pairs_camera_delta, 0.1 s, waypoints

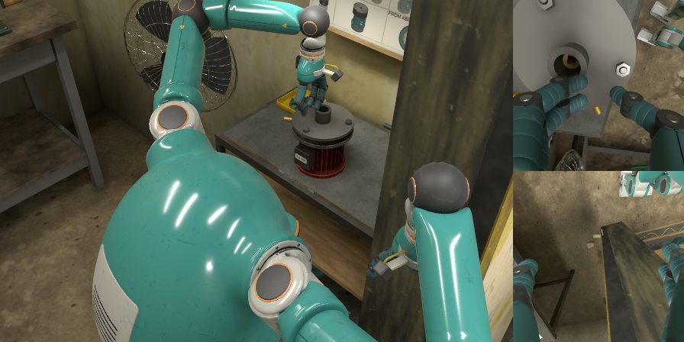R 239 199 856, 3 75 66, -53 -55 64, 126, tips 0 -75 146, 12 74 147, -12 74 147. L 135 -165 1405, 2 75 66, -61 53 -59, 23, tips 0 21 145, 12 -19 147, -12 -19 146. Base. Camera 1024, -3 -75 -66

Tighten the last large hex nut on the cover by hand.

R: position x=+0 y=-1 z=+0 rotation rx=+0.0 ry=+0.0 rz=+0.0 | L: position x=+2 y=-5 z=+4 rotation rx=-0.1 ry=-11.3 rz=-9.9 grip=+1 thumb thumb_x=+0 thumb_y=+0 thumb_z=+0 index index_x=+0 index_y=+0 index_z=+0 middle middle_x=+0 middle_y=-1 middle_z=+0 | base forward=+0 left=+1 turn_left=+0.0
